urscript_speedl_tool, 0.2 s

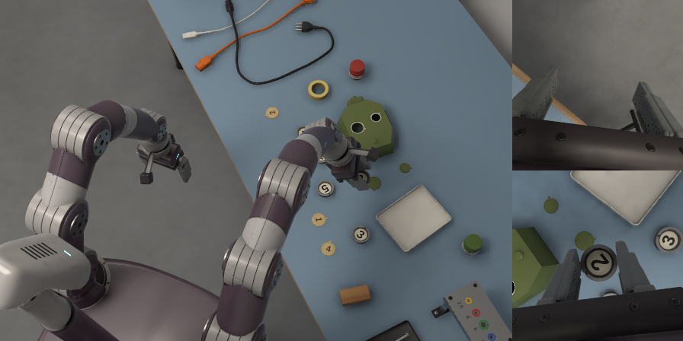R 134 1596 718, 45 89 -7, -14 -1 -99, 44. L -346 1568 743, 0 100 0, -92 0 40, 94. Camera 1692, -7 90 42, 100 8 0

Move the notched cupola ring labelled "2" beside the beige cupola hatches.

speedl(in_tool([-0.186, 0.140, -0.094, 0.02, 0.07, 0.02]), a=5) # right
rq_move(150) # right
speedl(in_tool([0.000, 0.000, 0.000, 0.00, 0.00, 0.00]), a=5) # left
rq_move(0) # left
